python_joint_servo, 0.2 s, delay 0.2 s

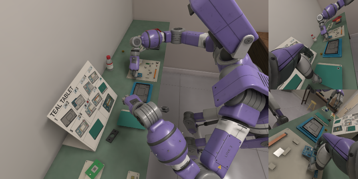R joints 108 44 -73 78 105 -77 -67, 567 -179 12, 1 -9 -100, -9 99 -9, 18, tips 17 22 107, 17 67 108, 7 43 68, -10 41 60. L joints 61 52 -5 122 81 -76 -13, 496 196 123, 15 -20 -97, -62 75 -25, 83, tips 15 2 125, 21 -95 126, 4 -96 125, -12 -96 122. Torso joints 253. Base. Camera 385 618 714, 17 -67 -72, -97 -22 -2
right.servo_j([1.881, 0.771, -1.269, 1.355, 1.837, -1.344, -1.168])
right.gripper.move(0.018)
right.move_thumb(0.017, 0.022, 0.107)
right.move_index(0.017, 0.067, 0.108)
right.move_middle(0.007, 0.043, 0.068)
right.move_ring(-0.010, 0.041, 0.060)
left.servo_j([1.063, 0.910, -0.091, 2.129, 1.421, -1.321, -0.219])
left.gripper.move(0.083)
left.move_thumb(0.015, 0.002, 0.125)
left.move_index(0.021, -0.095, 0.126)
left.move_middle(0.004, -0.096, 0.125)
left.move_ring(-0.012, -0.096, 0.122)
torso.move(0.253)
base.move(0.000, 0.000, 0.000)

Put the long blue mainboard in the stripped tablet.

right.servo_j([1.901, 0.712, -1.284, 1.520, 1.807, -1.238, -0.922])
right.gripper.move(0.003)
right.move_thumb(0.016, 0.025, 0.105)
right.move_index(0.018, 0.060, 0.105)
right.move_middle(0.007, 0.043, 0.065)
right.move_ring(-0.010, 0.042, 0.057)
left.servo_j([1.062, 0.910, -0.091, 2.129, 1.421, -1.320, -0.219])
left.move_index(0.021, -0.096, 0.125)
left.move_ring(-0.013, -0.097, 0.122)
